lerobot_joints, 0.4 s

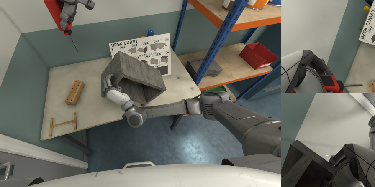R joints 43 23 -89 87 -86 -64 74, 563 105 1068, 99 10 0, -8 77 63, 11, tips 15 32 134, 25 59 136, 5 60 135, -12 60 132. L joints 120 57 -110 97 -105 75 -129, 664 240 1304, 1 53 -85, -100 5 2, 35, tips 14 -24 134, 25 -76 136, 7 -76 135, -11 -75 131. Torso joints 887. Base. Head -5 56. Camera 129 -5 1573, 55 -5 -83, -9 -100 0
{"right_j1.pos": 43.0, "right_j2.pos": 22.9, "right_j3.pos": -88.9, "right_j4.pos": 87.5, "right_j5.pos": -86.3, "right_j6.pos": -63.9, "right_j7.pos": 74.4, "right_grip.pos": 11, "right_thumb_x.pos": 15.5, "right_thumb_y.pos": 31.9, "right_thumb_z.pos": 134.3, "right_index_x.pos": 25.0, "right_index_y.pos": 58.7, "right_index_z.pos": 135.6, "right_middle_x.pos": 4.8, "right_middle_y.pos": 59.6, "right_middle_z.pos": 134.6, "right_ring_x.pos": -11.6, "right_ring_y.pos": 59.6, "right_ring_z.pos": 131.8, "left_j1.pos": 119.7, "left_j2.pos": 57.0, "left_j3.pos": -109.7, "left_j4.pos": 96.8, "left_j5.pos": -105.5, "left_j6.pos": 74.8, "left_j7.pos": -129.5, "left_grip.pos": 34, "left_thumb_x.pos": 14.3, "left_thumb_y.pos": -24.1, "left_thumb_z.pos": 133.6, "left_index_x.pos": 24.9, "left_index_y.pos": -75.7, "left_index_z.pos": 135.7, "left_middle_x.pos": 6.6, "left_middle_y.pos": -75.6, "left_middle_z.pos": 134.7, "left_ring_x.pos": -10.7, "left_ring_y.pos": -75.2, "left_ring_z.pos": 131.0, "t1.pos": 886.6, "forward.pos": 0.0, "left.pos": 0.0, "turn_left.pos": 0.0, "pan.pos": -5.1, "tilt.pos": 55.9}

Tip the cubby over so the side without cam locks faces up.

{"right_j1.pos": 41.8, "right_j2.pos": 29.3, "right_j3.pos": -87.1, "right_j4.pos": 92.3, "right_j5.pos": -89.1, "right_j6.pos": -69.8, "right_j7.pos": 86.1, "right_grip.pos": 0, "right_thumb_x.pos": 22.5, "right_thumb_y.pos": 91.0, "right_thumb_z.pos": 96.3, "right_index_x.pos": 17.7, "right_index_y.pos": 24.0, "right_index_z.pos": 114.5, "right_middle_x.pos": 5.2, "right_middle_y.pos": 44.7, "right_middle_z.pos": 126.6, "right_ring_x.pos": -11.5, "right_ring_y.pos": 49.1, "right_ring_z.pos": 127.1, "left_j1.pos": 119.7, "left_j2.pos": 57.0, "left_j3.pos": -109.7, "left_j4.pos": 96.8, "left_j5.pos": -105.5, "left_j6.pos": 74.9, "left_j7.pos": -129.5, "left_grip.pos": 20, "left_thumb_x.pos": 30.3, "left_thumb_y.pos": -75.1, "left_thumb_z.pos": 108.6, "left_index_x.pos": 21.8, "left_index_y.pos": -44.7, "left_index_z.pos": 123.7, "left_middle_x.pos": 6.4, "left_middle_y.pos": -59.7, "left_middle_z.pos": 127.8, "left_ring_x.pos": -11.1, "left_ring_y.pos": -66.2, "left_ring_z.pos": 128.3, "t1.pos": 887.4, "forward.pos": 0.0, "left.pos": -0.1, "turn_left.pos": 0.0, "pan.pos": -5.1, "tilt.pos": 55.9}
